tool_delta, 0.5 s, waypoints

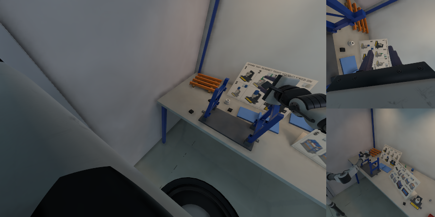R 488 290 453, 17 25 95, 13 -97 23, 42. Base. Head 34 46. Camera 643, 0 72 70, 100 0 0

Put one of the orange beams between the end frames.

B537511500
